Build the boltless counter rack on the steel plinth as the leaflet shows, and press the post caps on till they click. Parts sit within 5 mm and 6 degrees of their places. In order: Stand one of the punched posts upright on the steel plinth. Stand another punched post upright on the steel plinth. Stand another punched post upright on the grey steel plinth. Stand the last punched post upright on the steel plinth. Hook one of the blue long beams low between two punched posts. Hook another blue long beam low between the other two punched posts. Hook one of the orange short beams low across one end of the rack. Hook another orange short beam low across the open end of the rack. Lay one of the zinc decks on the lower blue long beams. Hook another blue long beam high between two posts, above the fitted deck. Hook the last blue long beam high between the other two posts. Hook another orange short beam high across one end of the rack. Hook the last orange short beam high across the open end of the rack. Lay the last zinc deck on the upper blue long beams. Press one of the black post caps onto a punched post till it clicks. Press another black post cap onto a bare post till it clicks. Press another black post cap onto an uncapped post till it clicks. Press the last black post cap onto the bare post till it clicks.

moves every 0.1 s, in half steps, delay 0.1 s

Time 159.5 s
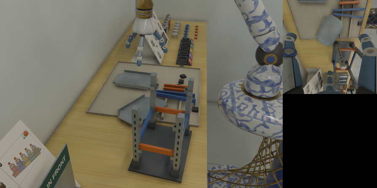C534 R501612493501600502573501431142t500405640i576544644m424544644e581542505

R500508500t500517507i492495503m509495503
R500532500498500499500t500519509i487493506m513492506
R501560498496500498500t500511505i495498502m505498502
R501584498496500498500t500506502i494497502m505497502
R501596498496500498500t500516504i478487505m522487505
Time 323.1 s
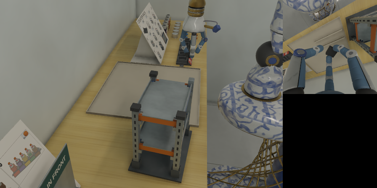C534 R548612491500600502414501449030t500472646i519507650m481508650e627528487

R486494382498424499500
R486492382498426499500
R488494386498430499500
R492506410496444498500
R494518439496462500500
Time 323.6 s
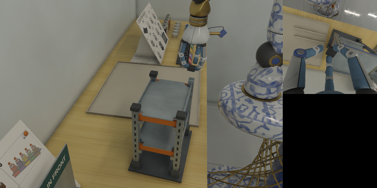C534 R544611461500600502462502408030t500472646i519507650m481508650e619529486

R497516470497480501500
R498506490
hold
hold
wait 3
R500502500
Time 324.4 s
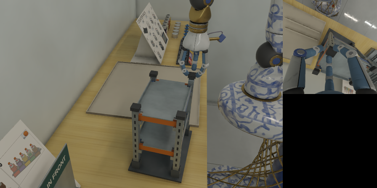C534 R544613457500600501470500405030t500472646i519507650m481508650e617529486

R498506499504502497500
R497508501505502498500
R497510501
R500510500501502498500
R500510500
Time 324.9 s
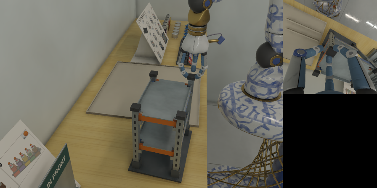C534 R543615457501600503469503405030t500472646i519507650m481508650e615529486

R498510499
R500510500
R502510501
R500510500
R500510500
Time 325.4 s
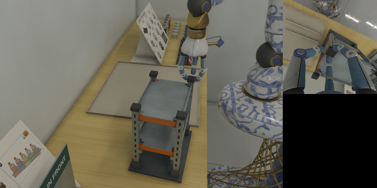C534 R543617457502600503468503405030t500472646i519507650m481508650e614529486

R500500500
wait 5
Ri489497496m511498496
Ri495499499m505500499
Ri500501500m500501500
Rt500499500i501501500m499501500
Rt500497500i501502500m498501500
Rt500496500i502502500m498502500
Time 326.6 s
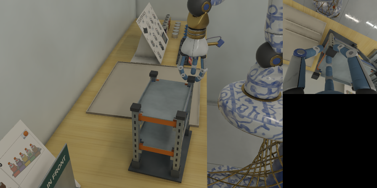C534 R543617457502600503468503405032t500471646i521507650m480508650e614529486

Ri503502499m497502499
Rt500499500
Rt500502500i502503499m498503499
Rt500503500i502504498m498504498
Rt500504500i500504498m500503498
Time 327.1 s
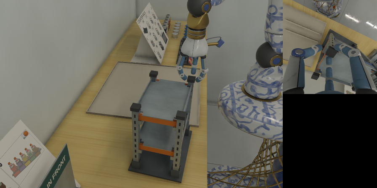C534 R543617457502600503468503405039t500469646i523510649m477510649e614529486

Rt500504500i499502498
Rt500504500m501500499
Ri499500499
Rm501500500
R500498500t500498500i501501500m499501500
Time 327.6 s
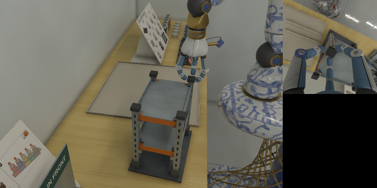C534 R543617457502600503468503405035t500475646i522512647m477512647e614529486

R500488500t500492500i506504500m494504500
R500472500t500487500i511507500m489507500
R502450501t500485500i514508500m486508500
R505432504
R525440527
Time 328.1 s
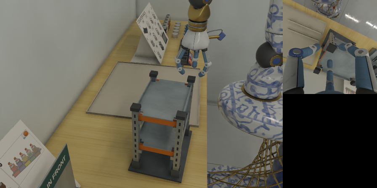C534 R544607458501600503468503405065t500459646i535520647m465520647e617529486

R548462556
R564478575i501501500
R568486579502498501500
R570488580
R570488580
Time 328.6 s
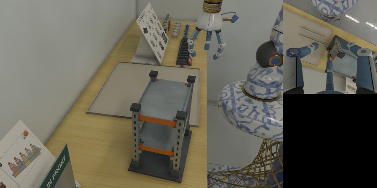C534 R560600476500600503469503405070t500457646i537521647m463521647e641530485

R563490572
R553492561
R531496537
R511498514
R501500503
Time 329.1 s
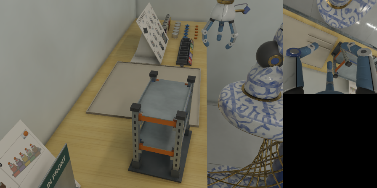C534 R571598489500600503469503405070t500457646i537521647m463521647e653533485

hold
hold
hold
hold
hold
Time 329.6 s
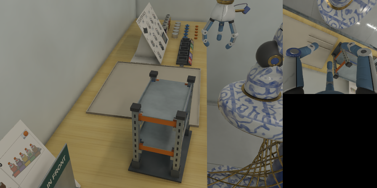C534 R571598489501600503469504405070t500457646i537521647m463521647e653533485

hold
hold
hold
hold
hold
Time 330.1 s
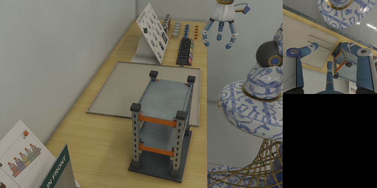C534 R571598489501600503469504405070t500457646i537521647m463521647e652533485

done
